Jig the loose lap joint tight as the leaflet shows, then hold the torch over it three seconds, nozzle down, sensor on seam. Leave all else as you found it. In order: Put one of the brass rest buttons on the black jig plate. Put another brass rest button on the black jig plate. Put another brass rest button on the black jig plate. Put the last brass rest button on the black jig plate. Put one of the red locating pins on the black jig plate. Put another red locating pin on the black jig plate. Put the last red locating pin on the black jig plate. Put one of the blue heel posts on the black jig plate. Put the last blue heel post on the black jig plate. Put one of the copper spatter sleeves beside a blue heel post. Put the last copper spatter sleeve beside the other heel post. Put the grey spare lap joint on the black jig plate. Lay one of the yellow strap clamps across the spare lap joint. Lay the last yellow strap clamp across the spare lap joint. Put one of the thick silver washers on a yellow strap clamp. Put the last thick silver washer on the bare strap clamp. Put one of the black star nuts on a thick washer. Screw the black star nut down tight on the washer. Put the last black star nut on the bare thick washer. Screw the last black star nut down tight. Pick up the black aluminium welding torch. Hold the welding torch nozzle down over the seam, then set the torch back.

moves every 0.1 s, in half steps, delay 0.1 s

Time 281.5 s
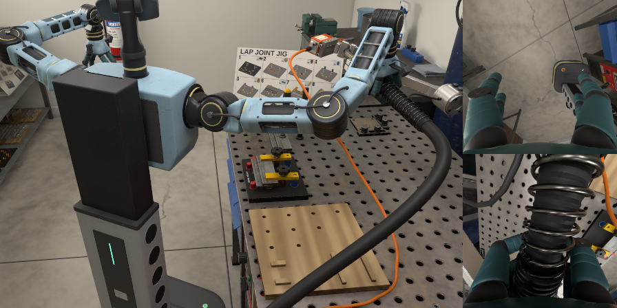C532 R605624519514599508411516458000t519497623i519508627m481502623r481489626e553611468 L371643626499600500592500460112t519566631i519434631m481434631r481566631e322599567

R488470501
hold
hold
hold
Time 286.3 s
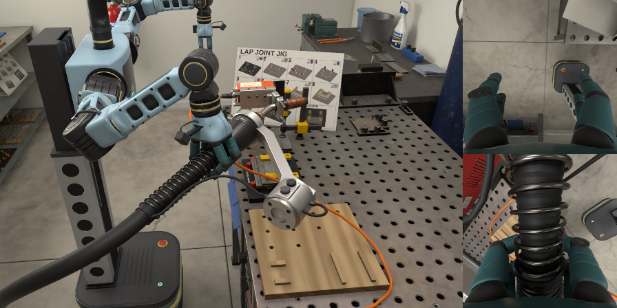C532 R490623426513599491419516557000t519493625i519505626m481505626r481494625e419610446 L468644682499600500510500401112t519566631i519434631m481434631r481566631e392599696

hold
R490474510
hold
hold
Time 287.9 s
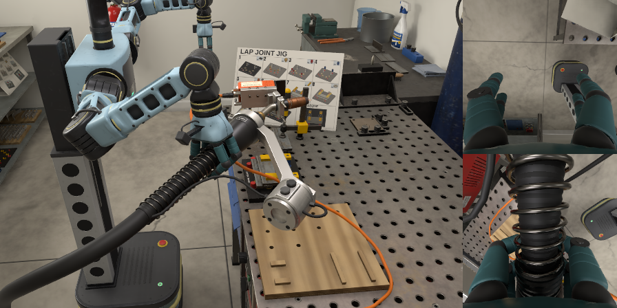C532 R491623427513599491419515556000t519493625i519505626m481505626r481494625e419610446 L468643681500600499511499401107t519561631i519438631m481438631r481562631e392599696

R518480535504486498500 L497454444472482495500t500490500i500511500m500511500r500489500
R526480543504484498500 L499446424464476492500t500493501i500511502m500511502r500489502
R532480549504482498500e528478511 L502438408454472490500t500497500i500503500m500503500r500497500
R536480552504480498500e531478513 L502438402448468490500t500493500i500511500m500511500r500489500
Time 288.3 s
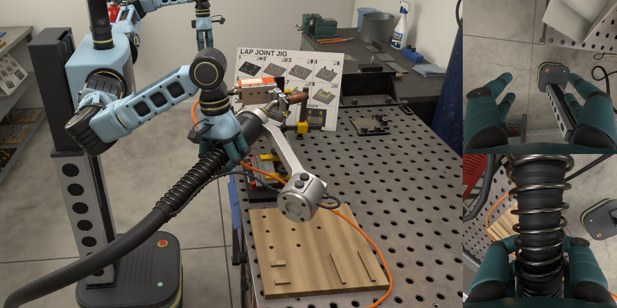C532 R496624432514599493415515550000t519493625i519505626m481505626r481494625e421607447 L469635669504599484522483404081t519549632i519452632m481452632r481548632e392597696

R538482554506478498500e529476515 L504440402444466489500t500481499i500529497m500529497r500471497
R538482554506478498500 L506444408442466491500t500495500i500506500m500506500r500494500
R538480554506478496500 L508446416440468491500t500507499i500490499m500490499r500510499
R538480554506478496500 L507448424440468493500
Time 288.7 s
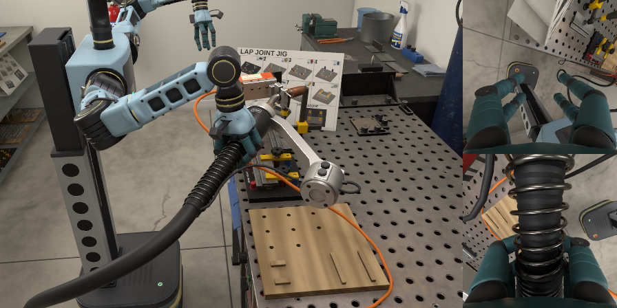C532 R504626440515599497410515541000t519493625i519505626m481505626r481493625e425605448 L472625651516589457538454420056t519539632i519466632m481466632r481534632e392599696

R538480554508480496500 L509450430438468493500
R538482552508480496500 L509450436438470495500
R538482552508480496500 L511452440438472499500t500501500
R538482552506480498500 L510452446438474501500
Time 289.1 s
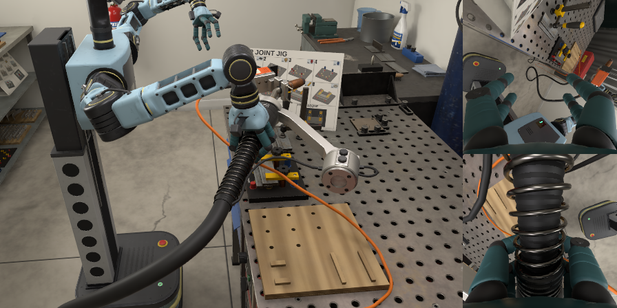C532 R512627448516599502406515530000t519493625i519505626m481505626r481493625e430601451 L475616638529569434548430448079t519548631i519452631m481452631r481548631e391607698

R536480552506480498500 L512454451438476503500i500499500m500499500
R536480550506480498500 L510456454436478505500
R534480550508480496500 L510458456436478509500
R532478545508482496500 L510462458435480511500
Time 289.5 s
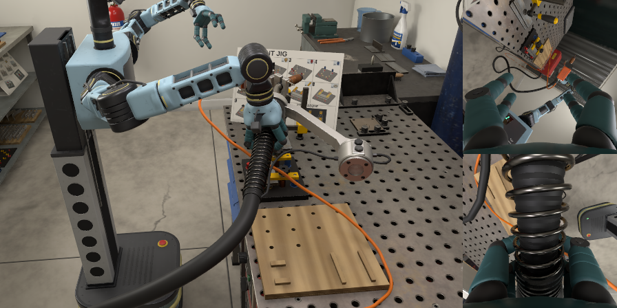C532 R520628456516599506403515519000t519493625i519504625m481505626r481493625e436598455 L479608628538544418556419482080t519548631i519452631m481452631r481548631e393616699

R526478539506484498500 L512464460437484513500
R519478533506488498500e527488525 L510468460437488515500
R511478525506492498500e521492521 L510470460437488519500
R501476516e511494515 L510476460437490523500
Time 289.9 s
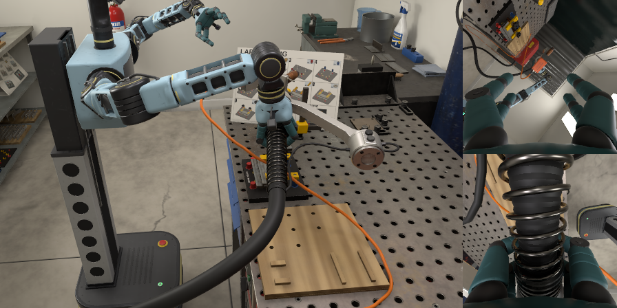C532 R526629462516598509402515510000t519493625i519504625m481505626r481493625e442596459 L483601619543516411563424517081t519548631i519452631m481451631r481548631e394623699

R496474510504498498500e507496512 L510480460439492525500
Re504494508 L508484458441496527500
Re504494508 L506488454441500529500
L506492452443502531500
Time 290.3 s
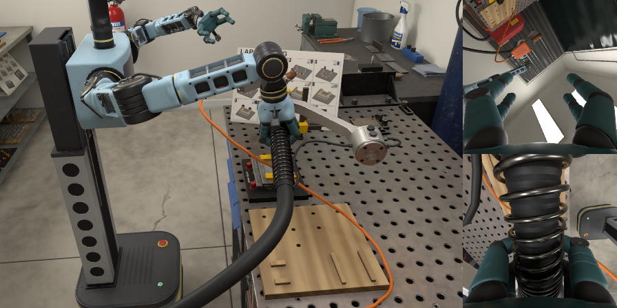C532 R527629464516598510402515508000t519493625i519504625m481505626r481494625e443596460 L487597611546492412572445543081t519548631i519452631m481451631r481548631e397625699

Re504494508 L506496448444504534500
Re504494508 L504502446446506536500
Re504494508 L503506442446508538500
Re504494508 L501510440448510540500
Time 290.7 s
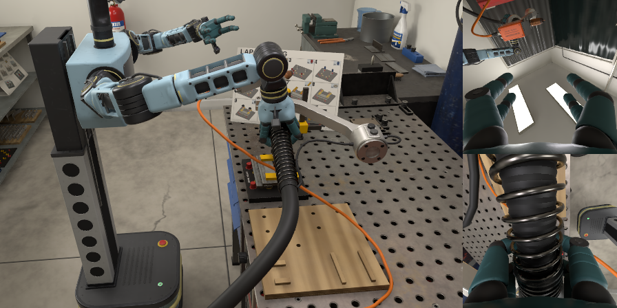C532 R527629463516598510402516508000t519493625i519503625m481506626r481494625e443596460 L490597601548473416581477554081t519548631i519452631m481451631r481548631e406636695

Ri500481486e504494508 L501514438450510542500
Re506494508 L499518438452512544500
Re506494510 L499522436454512544500
Re506494510 L497528434456512546500
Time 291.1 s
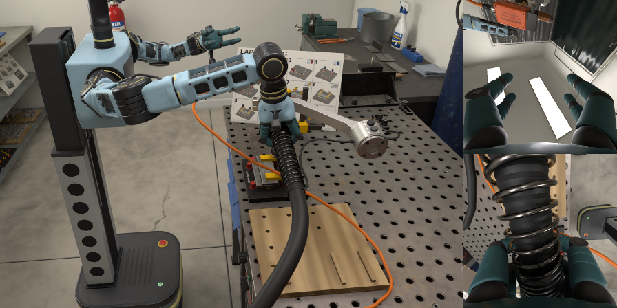C532 R527629463517598511402516507000t518491625i519502625m481507626r481495625e443596460 L492599590551461423586514550081t519548631i519452631m481451631r481548631e415647689

Rt500511494e506494510 L495532434458512546500
Re506492510 L493538434458512546500
Re506492510 L491540434460512548500
Re506492510 L489546433460512550500
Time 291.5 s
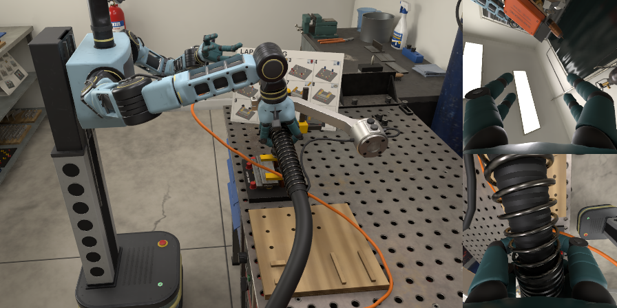C532 R527629463517598512402516507000t518491625i519502625m481507626r481496624e443596459 L493605578557457430580548536081t519548631i519452631m481451631r481548631e421660677

Re506492510 L489550433462510550500e504576402
R488474505e506492510 L487556435464508552500e491576395
Re506492510 L485558435464508552500e479572391
Re506492510 L483564435466506552500e463566388
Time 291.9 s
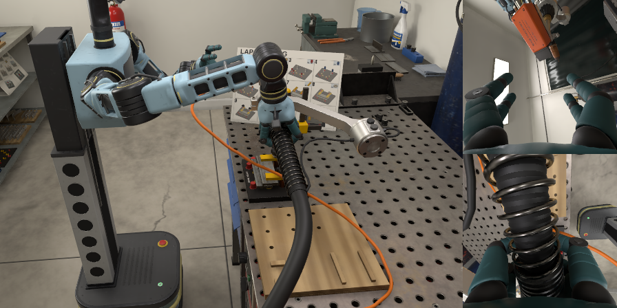C532 R527629463517598512402516507000t518491625i519502625m481507626r481496624e443596459 L493614565566461436562576518081t519548631i519452631m481451631r481548631e421673660

Re506492510 L481566437466504552500e453558388
Re506492510 L478562445472502547500e449548398
Re506494510 L478556453476502541500e450536412
Re506494510 L480548463480502535500e455526426
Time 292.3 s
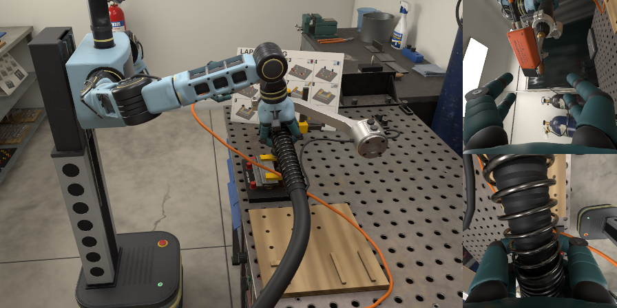C532 R527629463517598511402516507000t518491625i519502625m481507626r481495624e443596460 L491626554575470441537593500081t519548631i519452631m481451631r481548631e412683642

Re506494510 L481540469483502531500e463520438
Re506494510 L485526483489500520500e478512457
Re506494508 L488512493e495508476
Re504494508 Le505506488
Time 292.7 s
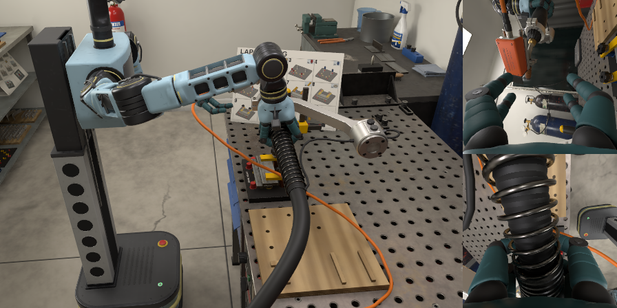C532 R527629463517598511402516507000t518491625i519502625m481507626r481495624e443596460 L489633549579477443521597491081t519548631i519452631m481451631r481548631e404685632

Re504494508 Le510506492
Re504494508 Le510506494
Re504494508 Le510506494
Re504494508 Le510506494
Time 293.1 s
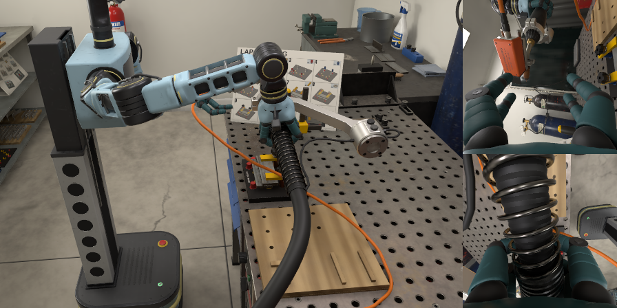C532 R527629463517598511402516507000t518491625i519502625m481507626r481495624e443596460 L489633548579478443521597491081t519548631i519452631m481451631r481548631e403686631

Re506494508 Le508506494
Re506494508 L490494510e508506496
Re506494510 L485494511e506506498
Re506494510 L485494511e506506498
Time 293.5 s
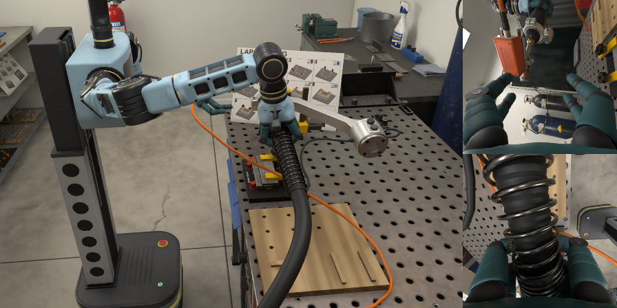C532 R527629463517598511402516507000t518491625i519502625m481507626r481496624e443596460 L489633549579478443521597491081t519548631i519452631m481451631r481548631e403686631

Re506494510 Le506506496
Re506494510 Le508506494
Re506494510 Le508506492
Re506494510 Le508506492
Re506494510 Le508506492
Re506494510 Le510506494
Re506494510 Le510506494
Re506494510 Le510506494
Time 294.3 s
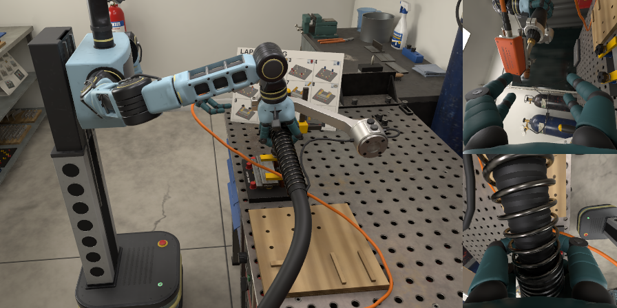C532 R527629463517598511402516507000t518491625i519502625m481507626r481496624e443596460 L489633549579478443521597491081t519548631i519452631m481451631r481548631e403686632

Re506494510 Le530502511
Re506494510 L492496506e555496533
Re506494510 Le578486552
Re506494510 Le589476558
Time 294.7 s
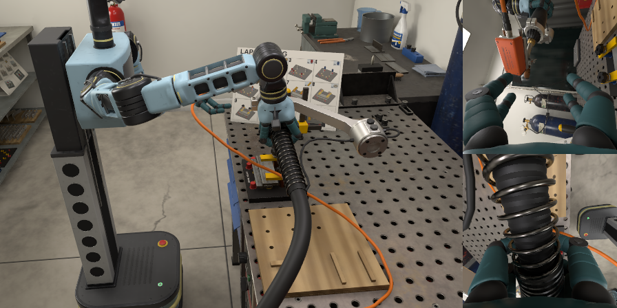C532 R527629463517598511402516507000t518491625i519502625m481507626r481496624e443596460 L488633549579478443521597491081t519548631i519452631m481451631r481548631e406685634

Re506494510 Le595466560
Re506494510 Le607452565
Re506494510 Le615438567
Re506494510 L494490506500500500500e602436547
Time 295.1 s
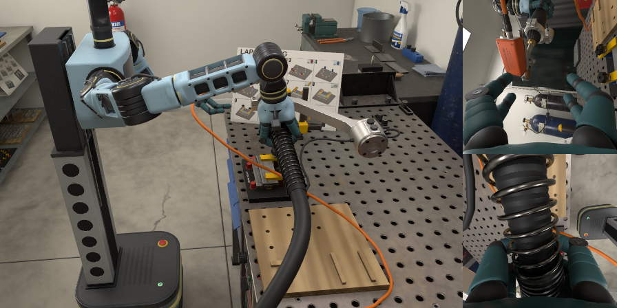C532 R527629463517598511402516507000t518491625i519502625m481507626r481496624e443596460 L488633549579478443521597491081t519548631i519452631m481451631r481548631e419680645

Re506494510 L494472498506498504500e590446512
Re506494510 L493450486512494509500e583456472
Re506494510 L489428471517492515500e585456434
Re506494510 L486412463521490517500e588448406
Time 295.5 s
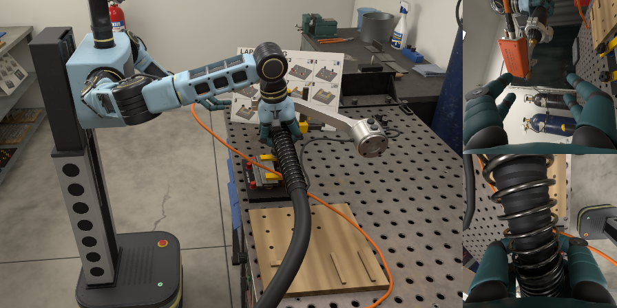C532 R527629464517598511402516507000t518491625i519502625m481507626r481496624e443596459 L489628547582482445518598495081t519548631i519452631m481451631r481548631e434670649

Re506494510 L486406459523490519500e585438388
Re506494510 L486408461523490519500e571432385
Re506494510 L485422469519492517500e557434400
Re506494510 L485440479513494513500e543438428
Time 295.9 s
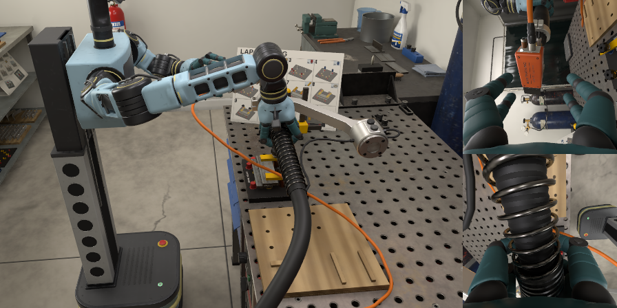C532 R527629463517598511402516507000t518491625i519502625m481507626r481496624e443596459 L488614539586499449507599509081t519548631i519451631m481451631r481548631e447660632

Re506494510 L486462491508496508500e528458457
Re506494510 Le515478479
Re506494510
Re506494510
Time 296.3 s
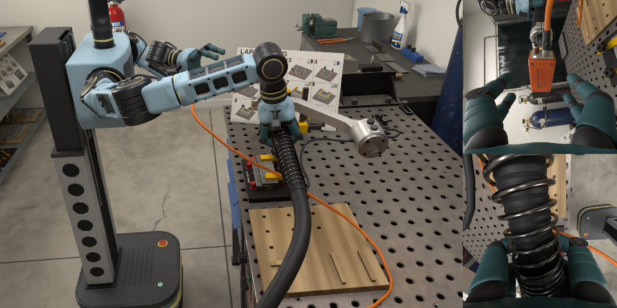C532 R527629463517598511402516507000t518491625i519502625m481507626r481496624e443596459 L488608537587506451501599514081t519548631i519451631m481451631r481548631e452652623

Re506494510
Re506494510
Re506494510 L492496506
Re506494510
Re506494510 L496496504
Re506494510 L506498496
Re506494510 L521498487
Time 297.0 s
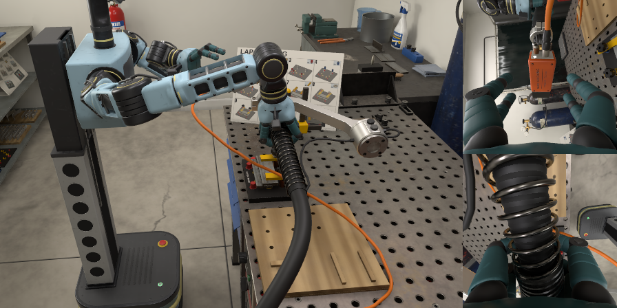C532 R527629463517598511402516507000t518491625i519502625m481507626r481496624e443596459 L488608537587506451501599514081t519548631i519451631m481451631r481548631e452652623

Re506494510 L533500479
Re506494510 L541500476
Re506494510 L541498478
Re506494510 L535498482
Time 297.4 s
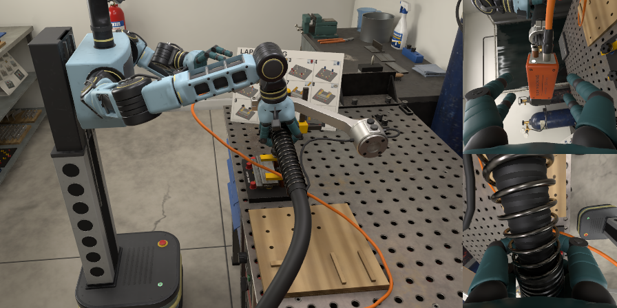C532 R527629463517598511402516507000t518491625i519502625m481507626r481496624e443596459 L494609533587506451501599514081t519548631i519451631m481451631r481548631e453651622

Re506494510 L527498487
Re506494510 L518496493
Re506494510 L508496498
Re506494510
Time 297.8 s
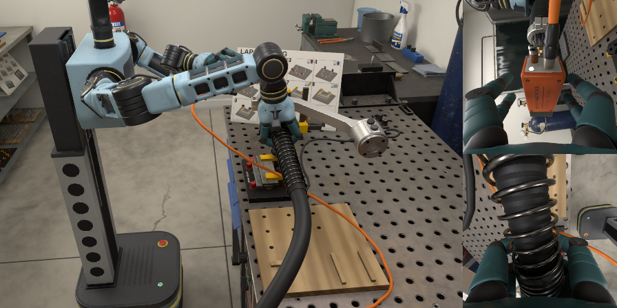C532 R527629463517598511402516507000t518491625i519502625m481507626r481496624e443596459 L501609529587506451501599514081t519548631i519451631m481451631r481548631e453649620

Re506494510
Re506494510 Lt500494500i500505500m500505500r500495500
Re506494510 L492496508500500498500
Re506494510 Lt500494500i500505500m500505500r500495500
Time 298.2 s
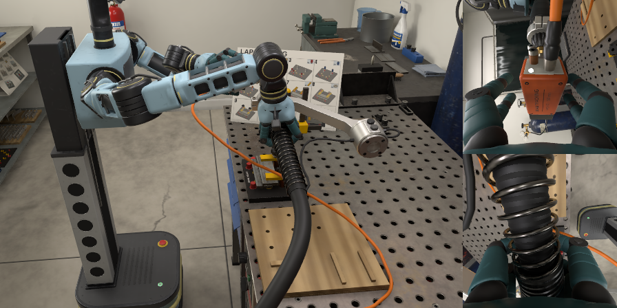C532 R527629463517598511402516507000t518491625i519502625m481507626r481496624e443596459 L502609528587506451501599514079t519547631i519452631m481452631r481548631e454649620

Re506494510 Lt500494500i500505500m500505500r500495500
Re506494510 Lt500494500i500505500m500505500r500495500
Re506494510 Lt500495500i500505500m500505500r500495500
Re506494510 Lt500495500i500505500m500505500r500495500
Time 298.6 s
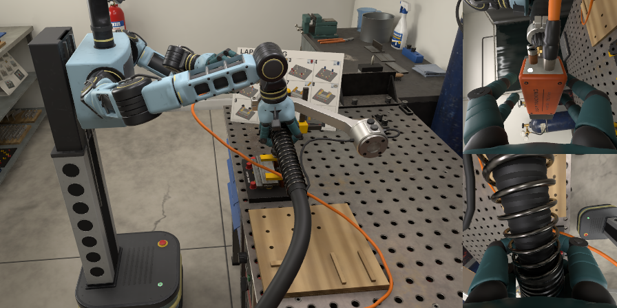C532 R527629463517598511402516507000t518491625i519502625m481507626r481496624e443596459 L502609529587506451502599514064t519539631i519458631m481458631r481541631e454649620

Re506494510 Lt500495500i500505500m500505500r500495500
Re506494510 Lt500495500i500505500m500505500r500495500
Re506494510 Lt500495500i500505500m500505500r500495500
Re506494510 Lt500501500i500505500m500505500r500495500
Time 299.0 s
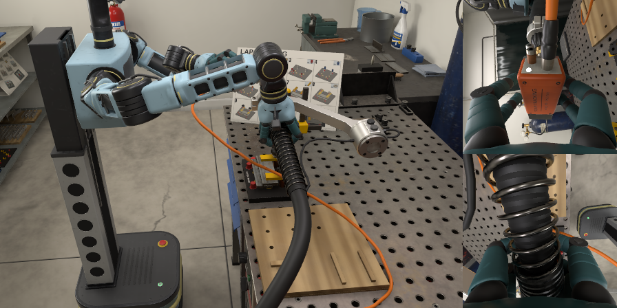C532 R527629463517598511402516507000t518491625i519502625m481507626r481496624e443596459 L502609529587506451502599514053t519533631i519464631m481464631r481536631e454649620

Re506494510 Li500505500m500505500r500495500
Re506494510 Li500505500m500505500r500495500
Re506494510 Li500505500m500505500r500499500
Re506494510 Lt500493499i500510498m500510498r500489498
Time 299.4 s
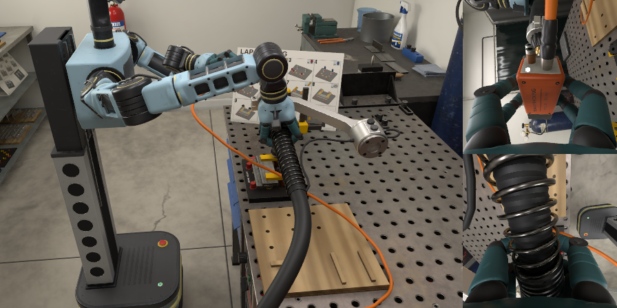C532 R527629463517598512402516507000t518491625i519502625m481507626r481496624e443596460 L502609529587506451502599514049t519534631i519469631m481468631r481532631e454649620

Re506494510 Lt500481495i500527491m500527491r500471491
Re506494510 Lt500471491i500540481m500540481r500457481
Re506494510 Lt500470490i500543479m500543479r500455479
Re506494510 L490496506498500500500t500471490
R488474503496504502500e505494512 L490498508494500508500
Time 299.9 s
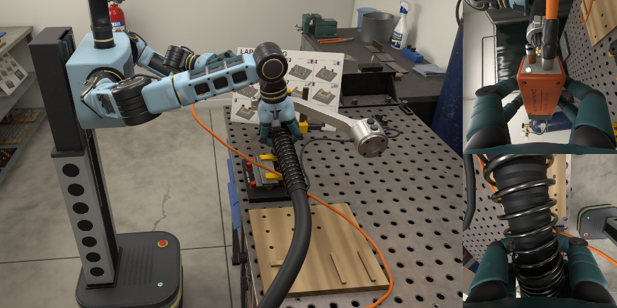C532 R527629463517598511402516507000t518491625i519502625m481507626r481496624e443596459 L502609529587506451502599514043t519531630i519472631m481471631r481531631e454649620

R488472503494504502500e503494512 L488502507489498516500
R488472501490504500500e503492512 L488504507485498523500
R488472503488504499500e503492512 L488506507483498525500
R488472503488502499500e502492510 L490508510481498529500
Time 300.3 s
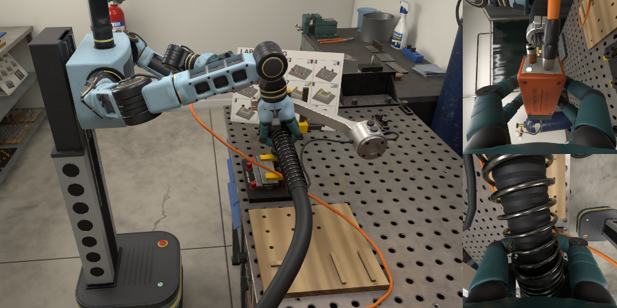C532 R527629463516598509401516506000t518491625i519502625m481507626r481496624e443596460 L501610528587509451495599510043t518531630i519472631m481471631r481530631e453650618

R490472504488500499500e502490508 L490508510481500531500
R490472504486498497500e500488506 L492508510478500533500e501500488
R490472502486496497500e500490508 L492510510478500535500e506494494
R488470503486492497500e500492506 L492510510476502537500e506496494
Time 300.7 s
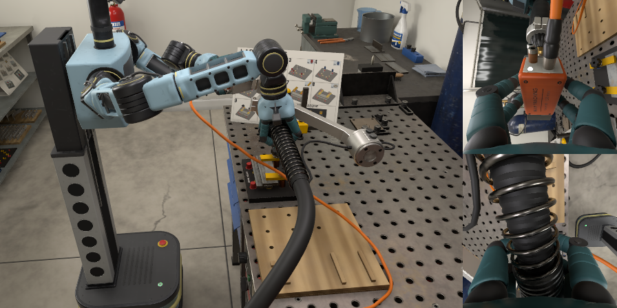C532 R527628462516599502401516503000t518491625i519502625m481507626r481495625e443595460 L501613529585518451479598499043t518531630i519472631m481471631r481530631e451652616

R490468504486492497500e500492504 L494510510476502539500e506496498
R490470504484490497500e500492504 L494512510474504541500e506496500
R490470506484490497500e500492504 L494514510474504541500e502504500
R488470505484490497500e500490504 L496516510472506543500e496512498
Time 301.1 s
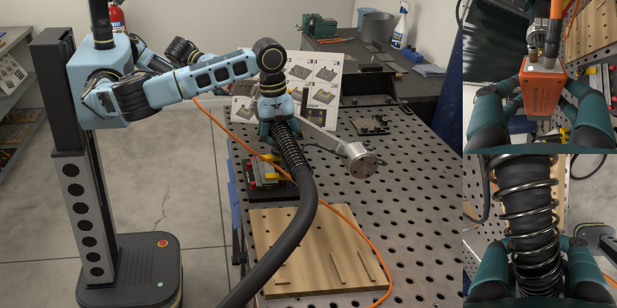C532 R527628462516598494401516497000t518491625i519502625m481506626r481494626e443594461 L501616529580528448460591488043t518532630i519472631m481471631r481530631e452651616

R488468505486490499500e500490506 L498516510472506543500e496510502
R488468507486490499500e500490504 L500516510470508543500e500508508
R490466508486490497500r500518487e500490504 L500518510470508545500i500540480e498512506
R490466508484492497500e498494506 L500520510470510545500
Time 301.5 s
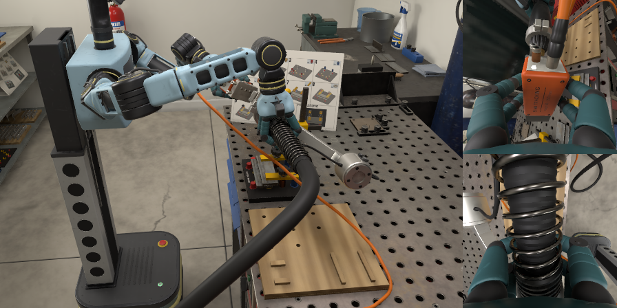C532 R527628461516598485402514489000t518492625i519502625m481506625r481493626e443593461 L502619530572537441442578477043t518533631i519473630m481470631r481530631e452652617

R490466508484494495500t500510495e498494504 L502520510468510547500
R488468507484496495500m500480487e496494504 L504522508468510547500
R488468507486496495500r500520486e496492502 L504522508468512547500i500538481r500459480e492518502
R488468509486496495500m500481487e496490502 L504524506470512547500e498512510
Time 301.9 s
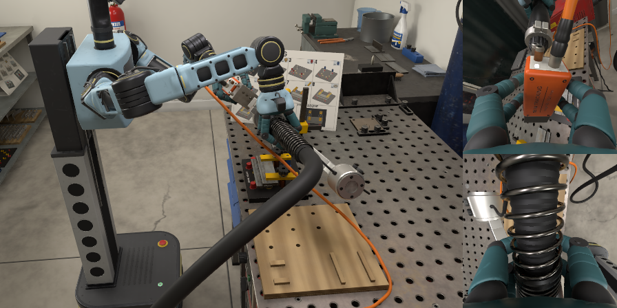C532 R527627460517595475402514484000t518492625i519502625m481505625r481492627e443593461 L503623530560541432425559470043t517533631i519474630m481469631r481529631e450656618

R487464511486496495500e496490502 L506524506468514547500e496510510
R487466511486498495500e498490502 L506526508468514547500i499537483e492514500
R487466511486498495500e496494504 L506526506468514547500i499535484r499460481
R487466511486498493500e496492504 L508526504468516547500
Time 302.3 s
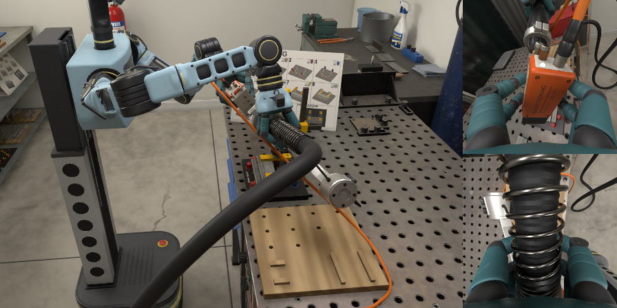C532 R527627459518592466403513482000t518492625i519503625m481504624r481492627e442592461 L505628530546542422413538469044t517535631i519475629m481468631r481529631e449658621

R487464511486496493500e496490504 L508528502470516545500
R487464513486496493500e496492502 L508528500470518545500
R489464516486496495500e498494504 L506528500470518545500
R489464516488498495500e500494504 L506528498470518545500e499498486
